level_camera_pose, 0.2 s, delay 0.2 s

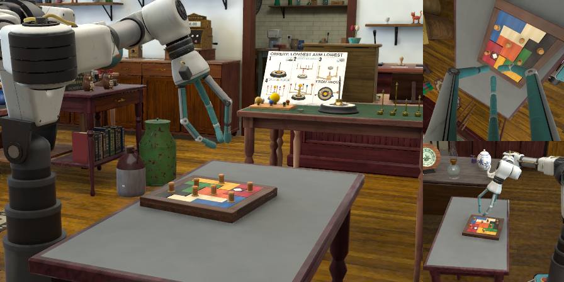R 19 235 1241, 40 92 2, -76 32 56, 23, tips 0 -18 199, 15 9 199, -16 9 199. Base. Camera 1166, 0 19 98, 100 0 0
R505559560540592502424532556023t500500500i500500500m500500500 B500500500

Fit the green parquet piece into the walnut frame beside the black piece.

R514548560565576500437554556024t500501499m501500500
